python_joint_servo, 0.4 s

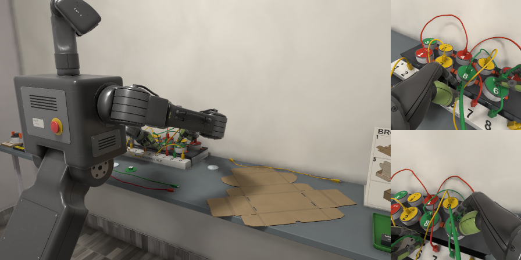R joints 71 21 -86 68 62 -25 71, 649 25 914, 3 68 -73, 100 -1 3, 1, tips 15 36 124, 16 59 126, 7 45 63, -10 43 57, -22 42 51. L joints 74 37 -104 101 13 -65 154, 584 120 876, 47 -47 -74, -70 -71 1, 1, tips 14 -35 124, 16 -57 125, 7 -45 63, -10 -43 56, -22 -42 51. Torso joints 433. Base. Camera -525 -747 1339, 83 49 -26, 50 -86 0
right.servo_j([1.234, 0.375, -1.508, 1.185, 1.077, -0.432, 1.238])
right.gripper.move(0.001)
right.move_thumb(0.015, 0.036, 0.124)
right.move_index(0.016, 0.059, 0.126)
right.move_middle(0.007, 0.045, 0.063)
right.move_ring(-0.010, 0.043, 0.057)
right.move_little(-0.022, 0.042, 0.051)
left.servo_j([1.283, 0.645, -1.812, 1.768, 0.231, -1.130, 2.684])
left.gripper.move(0.001)
left.move_thumb(0.014, -0.035, 0.124)
left.move_index(0.016, -0.057, 0.125)
left.move_middle(0.007, -0.045, 0.063)
left.move_ring(-0.010, -0.043, 0.056)
left.move_little(-0.022, -0.042, 0.051)
torso.move(0.433)
base.move(0.000, 0.000, 0.000)

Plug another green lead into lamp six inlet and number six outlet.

right.servo_j([1.236, 0.366, -1.521, 1.161, 1.114, -0.445, 1.203])
right.gripper.move(0.000)
right.move_thumb(0.016, 0.044, 0.122)
right.move_index(0.017, 0.051, 0.123)
right.move_ring(-0.010, 0.043, 0.056)
right.move_little(-0.021, 0.042, 0.052)
left.servo_j([1.264, 0.637, -1.809, 1.749, 0.239, -1.115, 2.682])
left.gripper.move(0.000)
left.move_thumb(0.015, -0.043, 0.121)
left.move_index(0.017, -0.050, 0.123)
left.move_ring(-0.011, -0.043, 0.056)
left.move_little(-0.021, -0.042, 0.051)
